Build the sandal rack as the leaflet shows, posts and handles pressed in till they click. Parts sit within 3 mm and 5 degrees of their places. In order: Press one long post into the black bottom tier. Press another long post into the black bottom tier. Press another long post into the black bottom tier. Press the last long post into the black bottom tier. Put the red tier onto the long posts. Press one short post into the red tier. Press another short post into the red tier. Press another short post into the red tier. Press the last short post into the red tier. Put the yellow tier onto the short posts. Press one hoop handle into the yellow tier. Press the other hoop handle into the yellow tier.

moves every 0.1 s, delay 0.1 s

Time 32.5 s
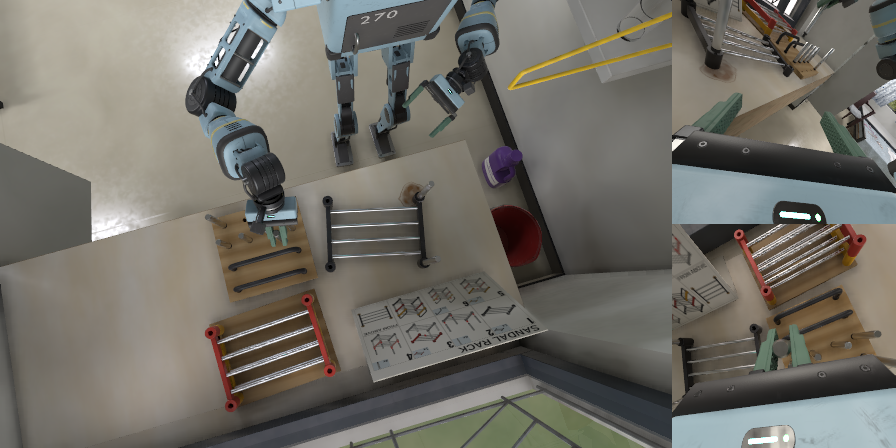C580 R461735276505582443400500491017e415722365 L553768373431525432428462559110e607757485

R544520475499496500500
R542522477500496500500
R531523483500497500500
R516524491
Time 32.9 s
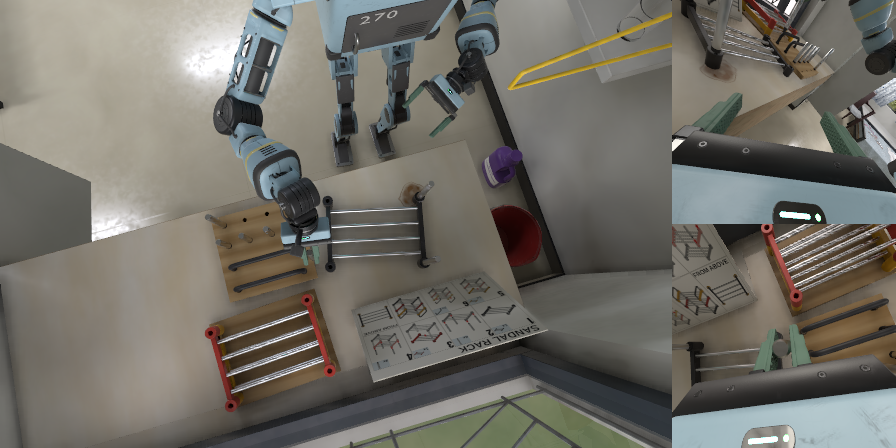C580 R481746265508582444401500485017e434727355 L553768373431525432429462559110e607757486

R504517497
hold
hold
hold
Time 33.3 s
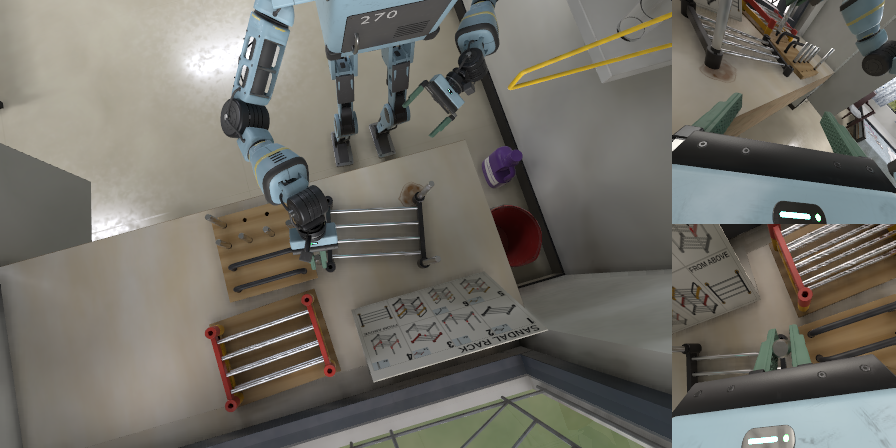C580 R482750265508582443401500485017e435729356 L553768373431525432429462559110e607757485

R501501500
R508503497
R515505494
R517507493
R514507493500500499500
